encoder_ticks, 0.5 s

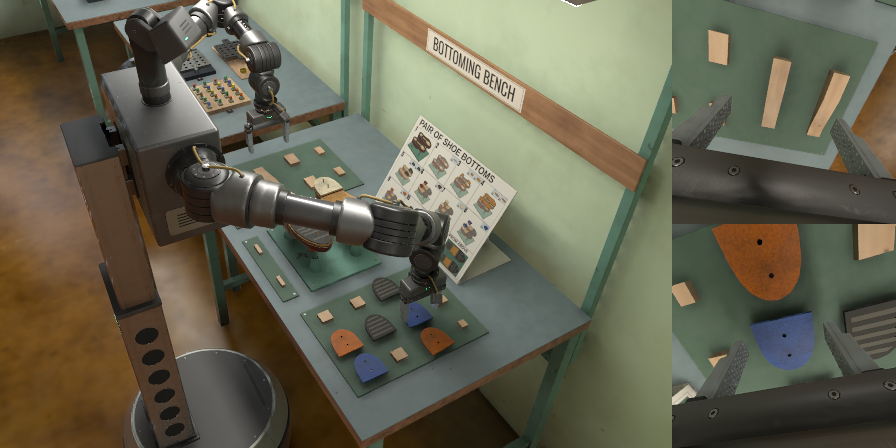R joints 88 44 -125 83 -54 3 40, 529 -411 44, 0 0 -100, -100 -1 0, 82. L joints 104 41 -115 132 -71 -2 -89, 401 268 191, 0 0 -100, -100 -4 0, 108. Torso joints 839. Base. Camera -173 -1308 1315, 34 67 -66, 89 -45 0
3049,2546,630,2994,1434,2080,2504,82,3230,2513,740,3545,1236,2021,1031,108,839,0,0,2048

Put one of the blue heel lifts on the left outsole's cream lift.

3034,2539,631,2983,1445,2074,2503,82,3231,2513,740,3544,1236,2022,1030,108,839,0,0,2048
